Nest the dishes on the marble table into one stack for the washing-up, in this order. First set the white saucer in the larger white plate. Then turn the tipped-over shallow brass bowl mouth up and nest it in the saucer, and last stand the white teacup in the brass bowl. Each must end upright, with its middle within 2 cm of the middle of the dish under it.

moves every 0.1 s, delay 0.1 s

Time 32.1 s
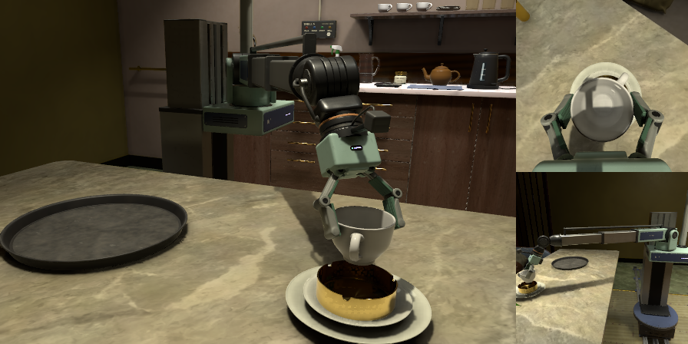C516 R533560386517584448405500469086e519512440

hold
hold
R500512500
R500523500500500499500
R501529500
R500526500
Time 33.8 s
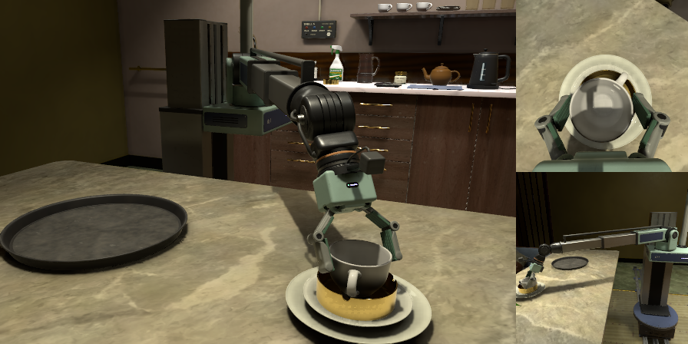C516 R533573386517584448405500469096e519524440

R500495501
R500485502
R499475504
R498468506
R497462509
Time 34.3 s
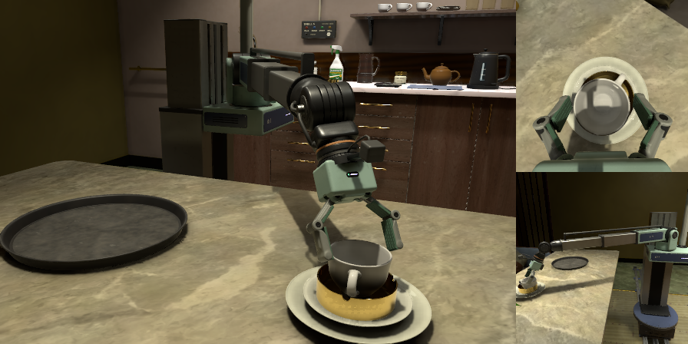C516 R532567387518584448405500469096e519519441

R495454514
R494448519
R493444521
R494453518
R496470512
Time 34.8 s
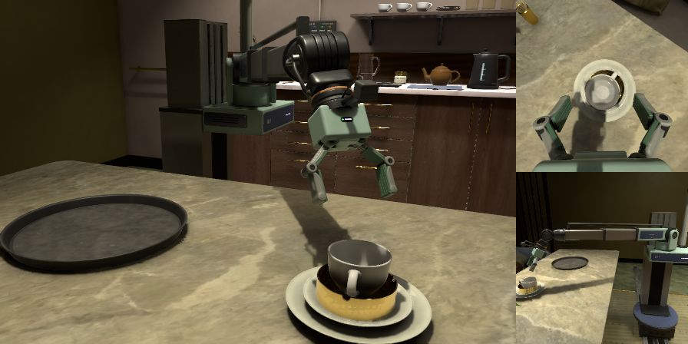C516 R530546394517584448405500469096e517501448

hold
R500497501
hold
hold
hold
